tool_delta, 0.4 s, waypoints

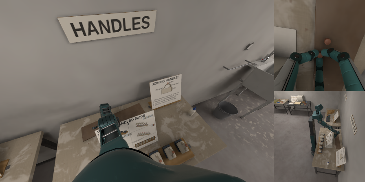R -257 863 338, -6 100 7, -1 -7 100, 10, tips 0 -11 152, 12 7 152, -13 8 152. Base. Head -22 48. Camera 892, 0 74 67, 100 0 0

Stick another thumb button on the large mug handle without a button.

R501501495500500500490t500506497i492495496m508495496 B500500500
